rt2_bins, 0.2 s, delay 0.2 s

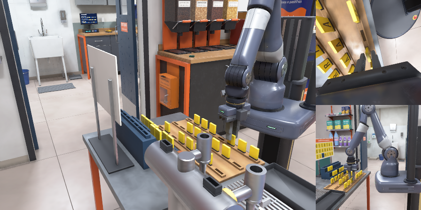R 365 21 856, 0 0 -100, -96 26 0, 20. Base. Camera 1112 414 1281, -65 -68 -35, -72 69 -1

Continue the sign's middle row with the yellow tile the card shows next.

0 128 128 128 128 128 128 255 128 128 128
